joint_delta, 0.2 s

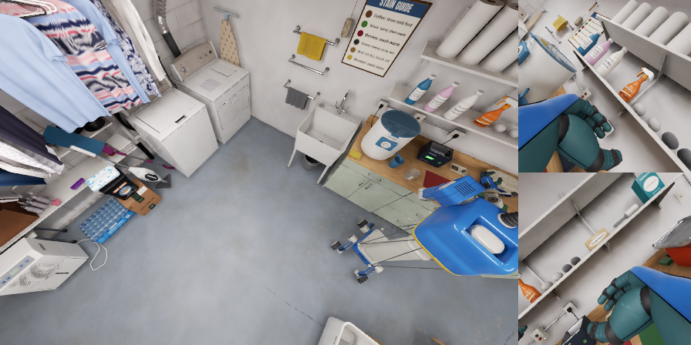R joints -19 84 1 135 -128 -5 -72, 457 -198 1258, 21 97 -9, 98 -21 1, 30, tips 15 24 124, 21 70 125, 4 69 125. L joints 24 7 -45 134 -70 -102 128, 497 104 1308, 100 -8 0, -8 -100 0, 31, tips 15 -24 124, 21 -70 125, 4 -69 125. Torso joints 770. Base. Camera -1177 547 2350, 27 40 -88, 84 -55 1

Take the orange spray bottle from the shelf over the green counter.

R498503500498500495501501t500499500i500501500m500500500 L501498499498499499500499t500500500i500500500m500499500 B500500500
